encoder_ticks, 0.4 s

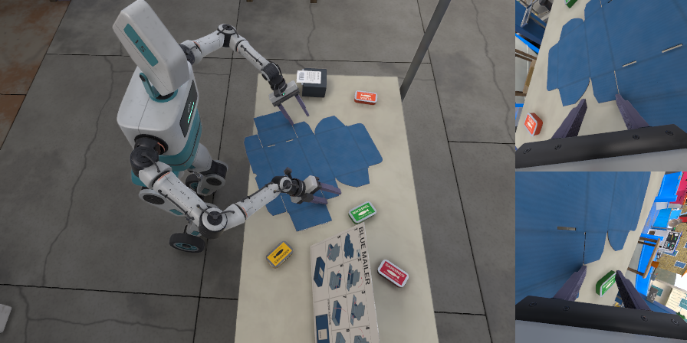R joints 77 35 -96 83 33 -39 -33, 708 -141 848, 77 20 -61, 55 26 79, 69. L joints 47 62 -57 112 57 -56 -23, 544 245 836, 55 -26 -79, -81 -39 -43, 70. Torso joints 319. Base. Camera 553 -804 2208, -10 47 -87, 99 15 -3
2921,2445,960,2994,2428,1605,1673,69,2581,2755,1400,3322,2695,1412,1785,70,319,0,0,2048

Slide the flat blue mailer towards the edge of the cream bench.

2921,2491,946,3073,2400,1592,1702,70,2552,2784,1399,3404,2652,1398,1863,70,318,0,0,2048
